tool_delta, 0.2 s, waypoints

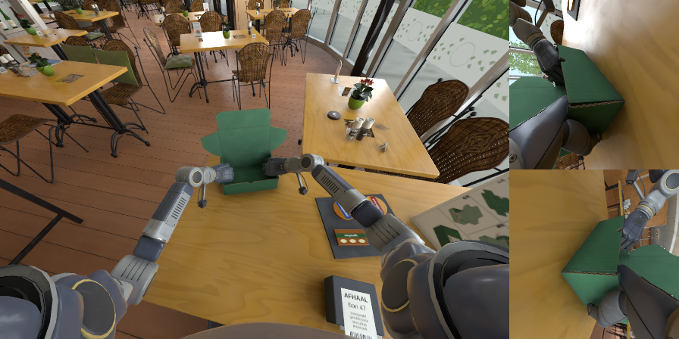R 81 634 499, -5 79 61, -99 2 -11, 9, tips 12 34 123, 21 60 124, 4 56 124, -12 59 121, -27 59 109. L -142 637 466, -19 78 59, -98 -9 -19, 3, tips 15 -37 123, 18 -55 123, 5 -55 125, -12 -55 120, -28 -53 109. Base. Head -3 52. Camera 659, 0 78 62, 100 0 0

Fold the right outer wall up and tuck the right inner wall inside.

R511500514497496498491t504504499i500502500m500499500r500500500l500501500 L508498512502496501497t506462478i502516492m500514493r500502499l501501500 B500500500 E500500
